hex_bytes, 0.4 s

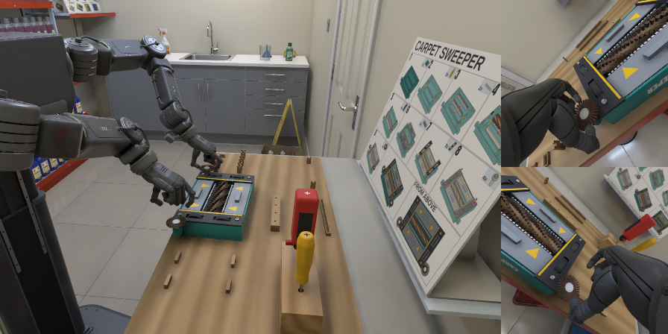R -181 436 668, 1 100 0, 99 -1 -13, 37, tips 13 5 96, 13 74 96, 5 36 63, -8 34 55, -18 32 50. L -140 487 966, 1 100 0, -99 1 13, 28, tips 13 -12 90, 13 -69 90, 6 -37 54, -8 -35 47, -18 -35 43. Base. Camera 548, 1 44 90, 100 -1 0

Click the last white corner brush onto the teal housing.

7FF80A80580080080089F8008008008008008008008008008008008008008008008017F5776800800800D82800800800800800800800800800800800800800800800800800800
